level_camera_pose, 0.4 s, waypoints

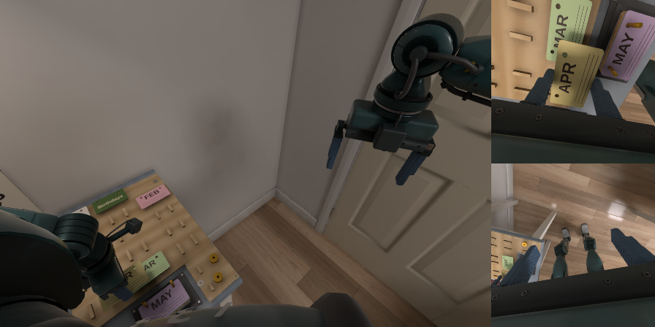R 219 293 299, 0 100 0, 94 0 -35, 110. L -283 552 194, 0 100 1, 65 0 -76, 57. Base. Head 20 43. Camera 628, 0 68 73, 100 0 0
R555573325500600500594500465110 L429638298500600501565500424057 B500500500 E500500

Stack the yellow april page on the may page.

L449638293500600500565500424049 E499500
